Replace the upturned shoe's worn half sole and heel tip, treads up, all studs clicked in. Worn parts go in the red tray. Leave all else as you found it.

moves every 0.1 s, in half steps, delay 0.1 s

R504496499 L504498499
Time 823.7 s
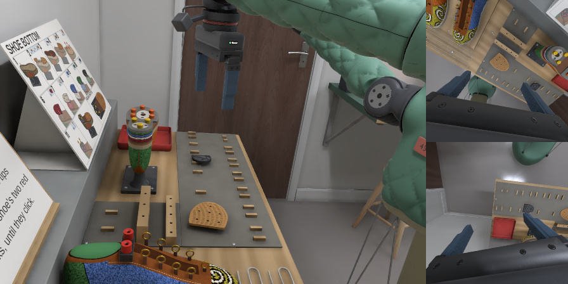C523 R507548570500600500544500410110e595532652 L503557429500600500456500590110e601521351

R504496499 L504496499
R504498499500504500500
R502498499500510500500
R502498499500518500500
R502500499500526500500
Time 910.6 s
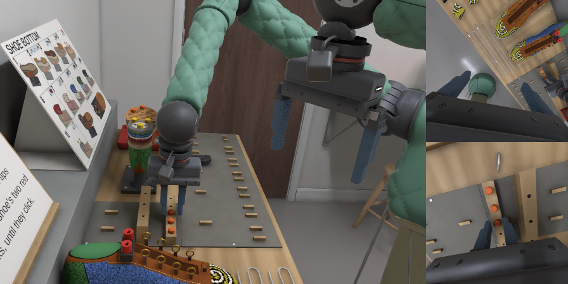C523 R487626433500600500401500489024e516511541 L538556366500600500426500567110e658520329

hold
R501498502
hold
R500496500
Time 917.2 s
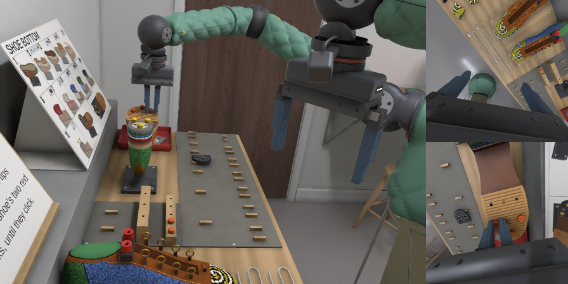C523 R463594506499600500401499489012e541534607 L538556366500600500426500567110e658521329

R504492501
R504490501
hold
hold
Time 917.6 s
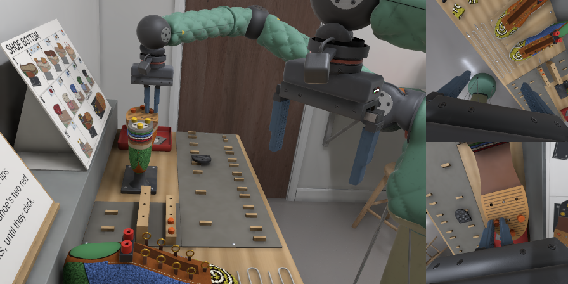C523 R463594506500600500401500489012e541535607 L537557366500600500426500567110e658521329

hold
R504492501
R504494501500500500512
hold
hold
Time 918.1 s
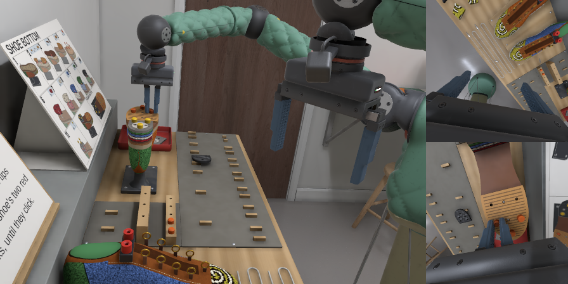C523 R463593506500600500401500489021e541534607 L538556366500600500426500567110e658521328

hold
R503496501
R503482501
R507466496
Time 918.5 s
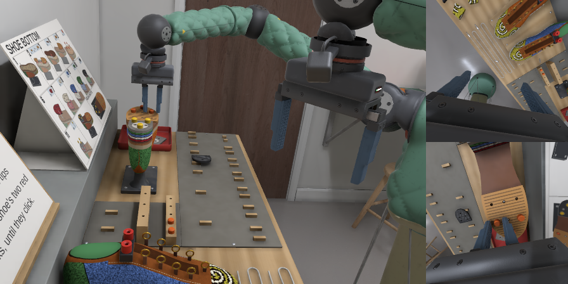C523 R463592506500600500401500489024e541534607 L538556366500600500426500567110e658521328

R524462478
R543468455
R556486430
R562502416
